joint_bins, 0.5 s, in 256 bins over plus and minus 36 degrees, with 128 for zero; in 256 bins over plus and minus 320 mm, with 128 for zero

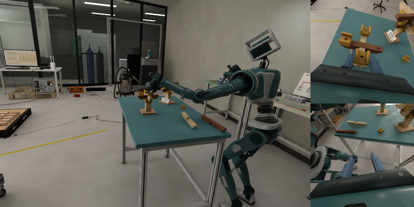R joints 43 56 -22 118 -63 83 -40, 373 -155 1049, -5 82 -58, 100 6 0, 50. L joints 53 54 1 48 -107 82 -55, 582 588 995, 71 -32 -63, -41 -91 0, 40. Torso joints 350. Base. Camera -472 1461 1325, 72 -63 -30, -65 -76 5

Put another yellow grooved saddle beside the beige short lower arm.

128 128 128 128 128 128 128 115 116 129 133 135 131 123 129 69 128 128 128 128
